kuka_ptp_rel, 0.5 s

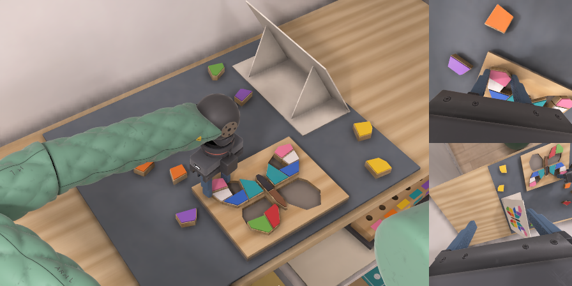R joints -19 131 32 106 129 -86 33, 666 -391 430, 0 0 -100, 0 100 0, 110. L joints 97 32 -103 116 -90 79 102, 646 13 46, 0 0 -100, 31 -95 0, 46. Torso joints 562. Camera -71 392 1092, 59 -31 -75, -46 -89 0

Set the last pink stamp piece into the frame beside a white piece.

L: PTP_REL {A1 -0.32, A2 0.04, A3 -0.19, A4 -0.13, A5 -0.36, A6 -0.20, A7 -0.12}
L: GRIP(41.8)
